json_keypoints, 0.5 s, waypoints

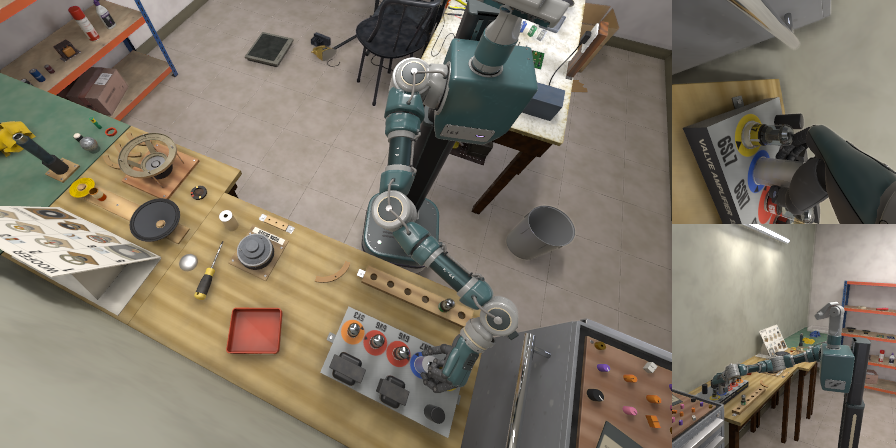R 714 -16 82, 5 -61 -79, 100 7 1, 32, tips 14 20 124, 24 68 126, 7 68 125, -10 43 56, -22 41 51. Base. Camera 765 -243 891, -43 -7 -90, -18 98 1
{"arm": {"points": [707.1, 56.6, 177.0, 687.5, -18.1, 81.4, 739.8, -14.2, 82.1], "thumb": [13.7, 20.1, 124.4], "index": [24.3, 67.6, 125.6], "middle": [6.7, 67.7, 124.9], "ring": [-10.2, 43.3, 55.7], "little": [-22.1, 41.3, 50.6]}, "base": [0.0, 0.0, 0.000]}

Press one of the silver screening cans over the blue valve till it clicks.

{"arm": {"points": [707.1, 56.1, 180.4, 684.9, -18.9, 85.0, 742.0, -14.9, 85.8], "thumb": [13.1, 17.1, 123.8], "index": [25.0, 70.1, 125.2], "middle": [6.9, 70.7, 124.6], "ring": [-10.4, 43.5, 55.6], "little": [-21.7, 41.7, 51.2]}, "base": [0.0, -0.1, 0.000]}
